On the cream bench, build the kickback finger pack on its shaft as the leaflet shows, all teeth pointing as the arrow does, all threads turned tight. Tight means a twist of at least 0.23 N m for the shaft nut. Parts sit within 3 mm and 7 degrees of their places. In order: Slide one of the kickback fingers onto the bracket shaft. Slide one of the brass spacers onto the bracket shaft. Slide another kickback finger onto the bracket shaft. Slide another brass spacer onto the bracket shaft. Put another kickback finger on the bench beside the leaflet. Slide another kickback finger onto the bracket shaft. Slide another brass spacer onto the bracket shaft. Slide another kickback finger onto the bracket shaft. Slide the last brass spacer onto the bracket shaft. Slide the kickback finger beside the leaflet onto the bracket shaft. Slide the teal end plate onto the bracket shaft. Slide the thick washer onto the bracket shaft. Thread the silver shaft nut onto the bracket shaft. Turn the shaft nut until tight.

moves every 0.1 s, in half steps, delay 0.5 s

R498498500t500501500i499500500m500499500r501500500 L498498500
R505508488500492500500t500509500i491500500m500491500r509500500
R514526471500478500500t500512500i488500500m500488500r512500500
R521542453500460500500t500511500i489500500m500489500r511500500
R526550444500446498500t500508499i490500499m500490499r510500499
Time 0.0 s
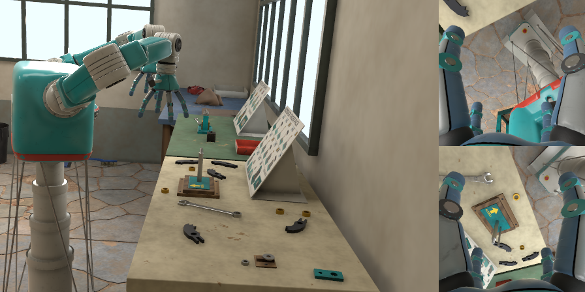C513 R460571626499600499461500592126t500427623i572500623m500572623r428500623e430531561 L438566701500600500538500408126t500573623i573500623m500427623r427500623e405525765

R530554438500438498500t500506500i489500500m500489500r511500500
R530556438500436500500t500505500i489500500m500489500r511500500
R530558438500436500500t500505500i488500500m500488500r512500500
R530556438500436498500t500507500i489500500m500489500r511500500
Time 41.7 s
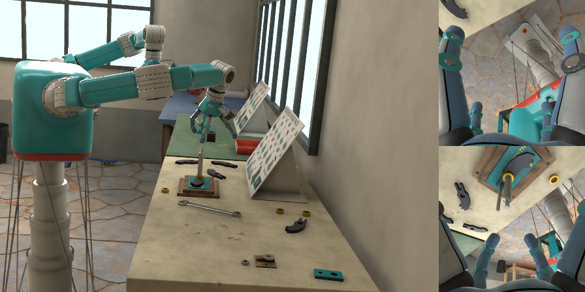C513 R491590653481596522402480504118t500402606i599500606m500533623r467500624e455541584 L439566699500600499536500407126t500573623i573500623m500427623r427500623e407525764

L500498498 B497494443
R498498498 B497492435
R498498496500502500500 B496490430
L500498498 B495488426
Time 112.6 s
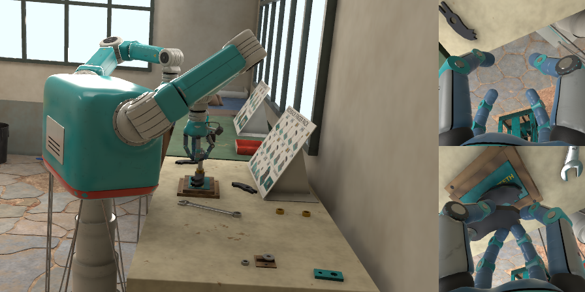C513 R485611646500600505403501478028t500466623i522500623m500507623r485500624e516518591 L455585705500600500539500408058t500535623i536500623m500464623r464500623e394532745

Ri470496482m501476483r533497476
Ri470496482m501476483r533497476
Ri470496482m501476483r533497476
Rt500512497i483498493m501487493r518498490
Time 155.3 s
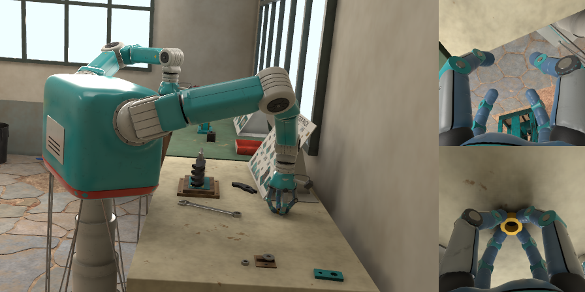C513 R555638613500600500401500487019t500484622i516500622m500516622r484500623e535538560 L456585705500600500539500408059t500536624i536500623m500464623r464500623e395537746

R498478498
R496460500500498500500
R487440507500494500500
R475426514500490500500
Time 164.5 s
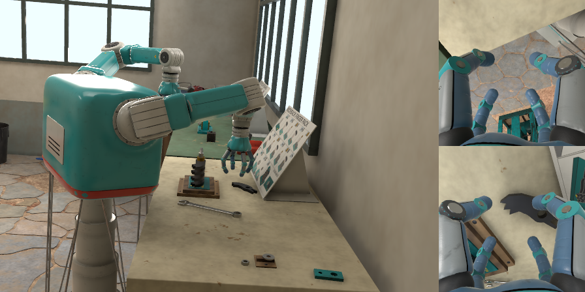C513 R521629673499600500536500407066t500461623i540500623m500540623r460500623e521551604 L455585705500600500539500408059t500536624i536500623m500464623r464500623e395537746

hold
hold
Rt500504500i496500500m500496500r504500500
Rt500505500i495500500m500495500r505500500
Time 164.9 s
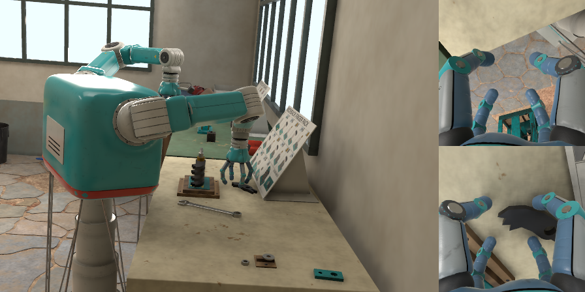C513 R521637673499600500537500407066t500461623i540500623m500540623r460500623e520556605 L456585705500600500539500408059t500536624i536500623m500464623r464500623e395537746

Rt500505500i495500500
Rt500505500i495500500m500495500r505500500
Rt500505500i495500500m500495500r505500500
Rt500505500i495500500m500495500
Rt500505500i495500500m500495500r504500500
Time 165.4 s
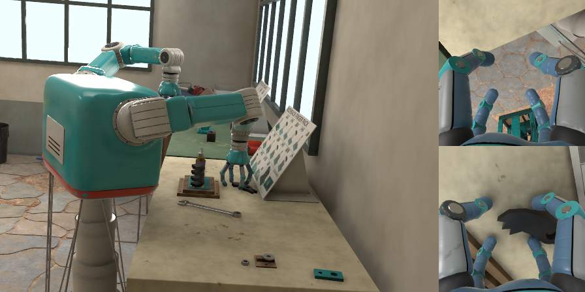C513 R521638673500600500537500407062t500464623i538500623m500538623r462500623e520556606 L455585705500600500539500408059t500536624i536500623m500464623r464500623e395537746

Rt500505500i495500500m500495500r504500500
Rt500505500i499500500m500495500r504500500
Rt500505500m500495500r504500501
Rt500505500m500494500r504500501
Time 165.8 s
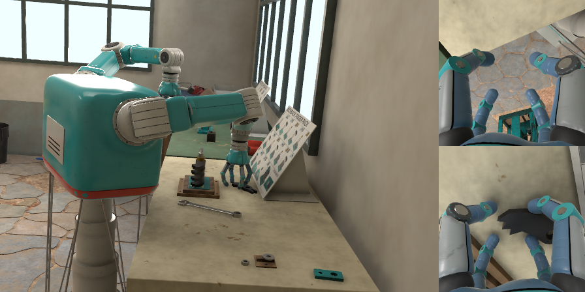C513 R521638673500600500537500407051t500470623i533500623m500533623r468500623e520556606 L455585705500600500539500408059t500536624i536500623m500464623r464500623e395537746

Rt500505500m500494500r505500500
Rt500505500m500494500r506500500
Rt500500499m500493499r506500499
Rm500493499r506500499
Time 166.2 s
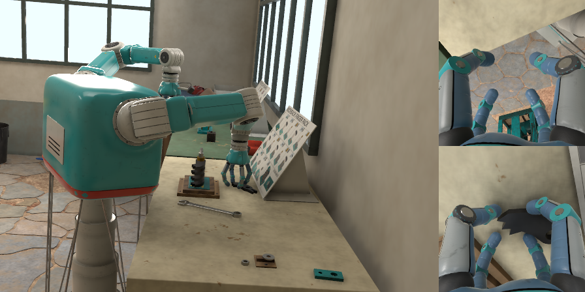C513 R521638673500600500537500407041t500476623i532500624m500530623r472500623e520556605 L455585705500600500539500408059t500536624i536500623m500464623r464500623e395537746

Rm500493499r506500500
Rm500493499
Rt500499500m500493499r505500500
Rm500493499r505500500
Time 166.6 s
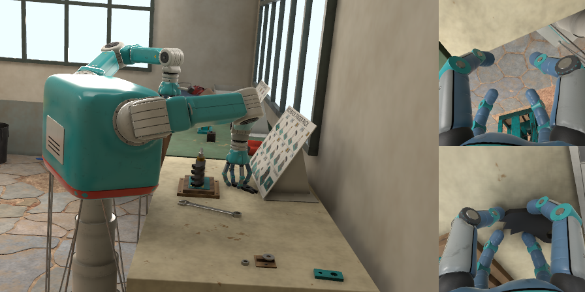C513 R521638673500600500537500407034t500479624i533500624m500527624r478500623e520556605 L455585705500600500539500408059t500536624i536500623m500464623r464500623e395537746

Rm500493499r506500500
Rm500493499r506500500
Rm500492499r501500499
Ri498500499
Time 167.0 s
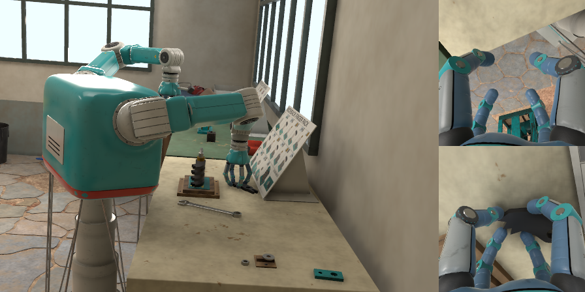C513 R521638673500600500537500407034t500477623i533500624m500524624r483500623e520556605 L455585705500600500539500408059t500536624i536500623m500464623r464500623e395537746

Rm500492499r499500499
Ri498500499m500492499
Ri499500499m500491498
Rm500491498
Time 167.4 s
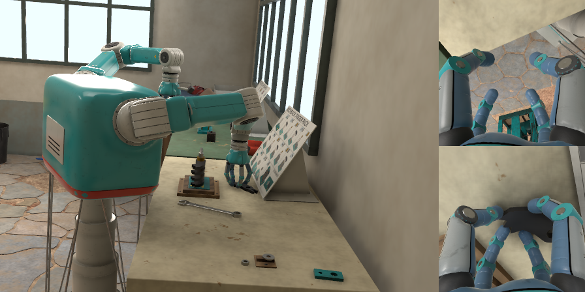C513 R521638673500600500537500407031t500477623i534500624m500521624r487500624e520556605 L455585705500600500539500408059t500536624i536500623m500464623r464500623e395537746

Rm500491498
Ri499500500m500491498
hold
Ri499500500m500491498
Rt500505498i492500498m500489495r506500497
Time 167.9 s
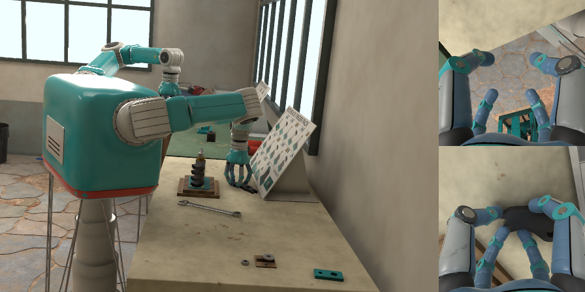C513 R521638673500600499537500407029t500476623i536500623m500518625r487500623e520556606 L455585705500600500539500408059t500536624i536500623m500464623r464500623e395537746

Rt500513495i480500494m500478488r517500491
Rt500520490i469500487m500469478r526500482
Rt500521489i468500486m500467476
Rr521500485
Rm500468477
Ri469500487
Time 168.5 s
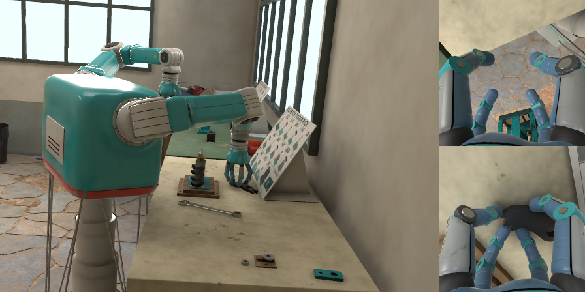C513 R521638673500600499537500407025t500477623i535500623m500515625r491500621e520556605 L455585705500600500539500408059t500536624i536500623m500464623r464500623e395537746

hold
R500496500 L502498498498500500500t500503500i503500500m500497500r497500500
R498482500 L513496491488496493500
R498464500502500500500t500518491i472500489m501471480r517500488 L525494484479492487500
R496444496510496505500t500515493i476500492m501474484r514500492 L529494482473492482500
R493432491517494509500t500516492i475500490m501473482r515500490 L527496482469492482500
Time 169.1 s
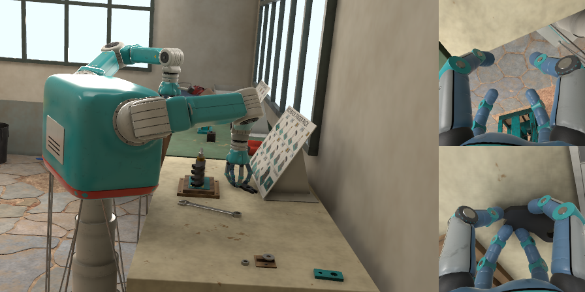C513 R521638673500600500537500407024t500478622i534500623m500515624r492500620e520556605 L455585705500600500539500408059t500536624i536500623m500464623r464500623e395537746

R489434489525490514500t500518491i472500489m501470479r518500488 L527496482467490482500e478512505
R485440489531488516500t500520490i469500487m501467476r520500486 L527496484469490482500
R483446485533488516500m501467476e535482428 L527494484469490484500
R483446485533488516500m501468477 L525496484467492484500
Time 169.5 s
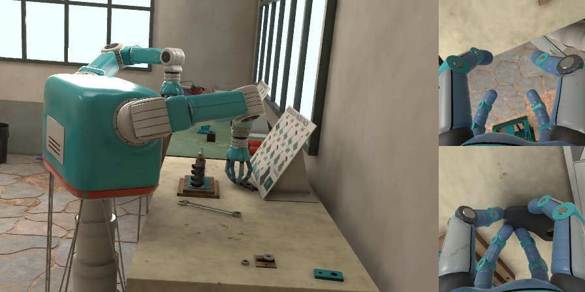C513 R521632673498600502538503408024t500478622i534500623m500515624r492500620e522553603 L460585702508599487542484411064t500539623i538500623m500462623r462500623e394539747

R481446485533488514500m502468477 L525496484467492484500
R479450485533488514500m502468476 L525496484467492486500
R479450485533488514500m502468476 L527496482467492486500
R479450485535490514500m502468476 L529496482467492486500
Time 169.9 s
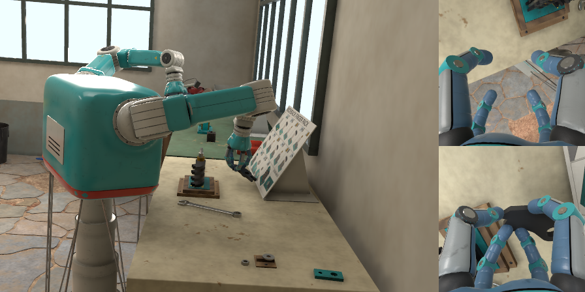C513 R518619671486596523544527414024t500478622i534500623m500515624r492500620e529547589 L467584698522591465545459421064t500539623i539500623m500462623r462500623e390542748

R479450485535490512500m502468477 L527498482467492486500
R479452483535490512500m502468477 L527498482467494486500
R479452483535490512500m502468477 L527496482467494488500
R477452484535490510500m502468476r519500487 L527496482465494488500
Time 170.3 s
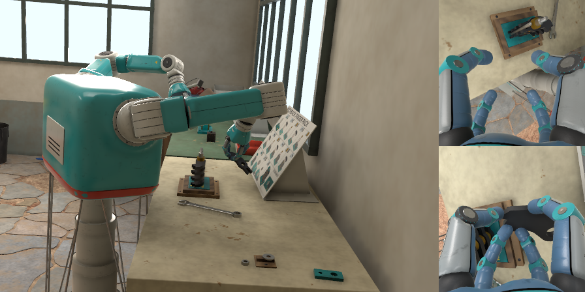C513 R513609669472585544546552428024t500478622i534500623m500515624r492500620e535548574 L473583694534577446543436437064t500539623i539500623m500462623r462500623e387548750

R477452484537492510500m502468476 L527498482465496488500
R477452484537492510500m502468476 L527498484467496488500
R477452484535494510500m503468476 L527496482467496488500
R477452484537494510500m503468476 L527498480465496488500
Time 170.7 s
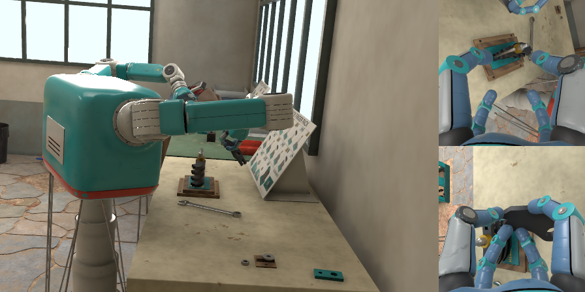C513 R509598666461568562544573448024t500478622i534500623m500515624r492500620e538553560 L480582690544557431539419457064t500539623i539500623m500462623r462500623e388555751

R477454484538494509500m503467476 L527498480465496488500
R475454486538494509500m503467476 L527498480465498490500
R473454486538496509500m503467476 L529496480467498490500
R473454486538498509500m503467476 L529498480471500490500
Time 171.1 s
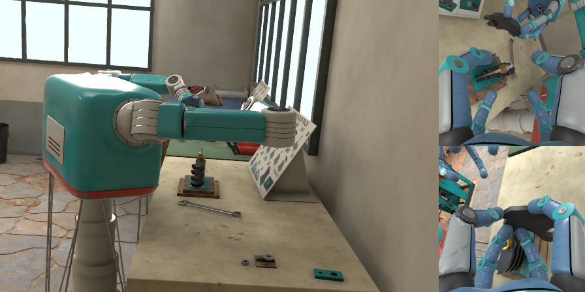C513 R504587663452545575540588473024t500478622i534500622m500515624r492500620e538562550 L487582687550534420532407481064t500539623i539500623m500462623r462500623e390567751

R477454484532498508500m503467476 L519496487484500495500
R479456487526498506500m503467476 L506496494
R485470491516500503500m503467476
Rm503467476r518500488
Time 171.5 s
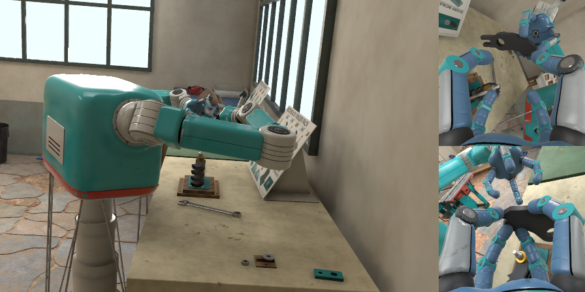C513 R499577660447519583534594500024t500478622i534500622m500515624r492500620e537575544 L493581683553508416525403506064t500539623i539500623m500462623r462500623e395583748

Rm503467476
Rt501520489m503467476
Rm503467475
R496496500m504467475
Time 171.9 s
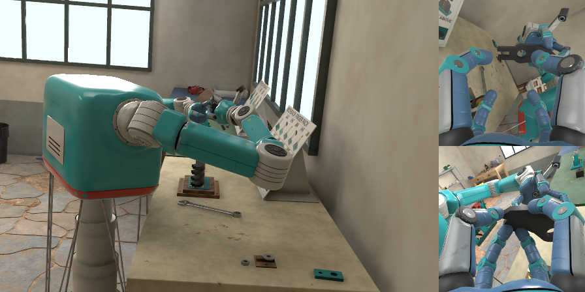C513 R495569658447501585529594517024t500478622i534500622m500515624r492500620e535583543 L496580681553501415522403513064t500539623i539500623m500462623r462500623e398588746

Rt501520489i469500486m504467475
Rt501520489m504467475 L496496498
Rt501520489m504467475
Rm504467476r518500489
Rm504467476
Rt501520489m504467475
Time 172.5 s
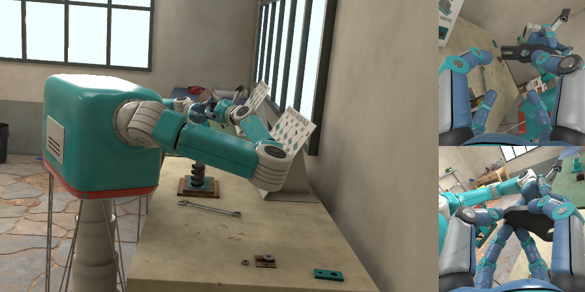C513 R495569658447501585529594518024t500478622i534500622m500515624r492500620e535583543 L496581681553501415522403513064t500539623i539500623m500462623r462500623e398588746

Rt501520489m504467475 L507496488500500498500e512496499
Rt501520489m504467475 L520494469500502498500
Rt501520489m504467475 L531490454502504498500
Rt501520489i468500486m504467475r517500489 L536492448502502498500
Rt501520489m504467475 L531494452502502498500
Rt501520489m504467475 L522496463
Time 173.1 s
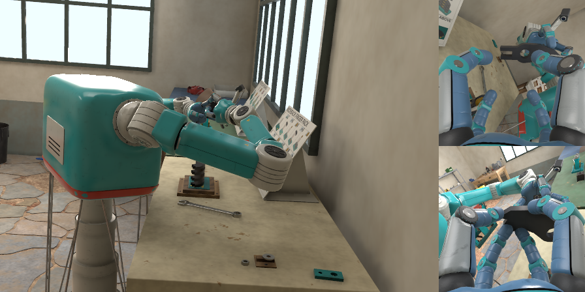C513 R495569658447501585529594518024t500478622i534500622m500515624r493500621e535583543 L496580681553501415522403513064t500539623i539500623m500462623r462500623e398587746

Rt501520489m504467475 L514496475
Rt501520489m504467475
Rt501520489m504467475
Rt501520489m504467475
